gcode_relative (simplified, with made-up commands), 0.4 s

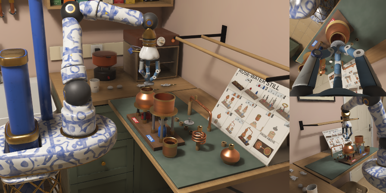R 391 53 234, 2 -1 -100, 96 28 2, 7, tips 0 -10 146, 11 6 146, -10 6 147. Base. Camera -116 -1215 708, 33 86 -38, 94 -35 3

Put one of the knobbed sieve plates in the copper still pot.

G91 G1 X-5.8 Y4.1 Z-14.1 A0.0 B0.0 C0.0 S0.0
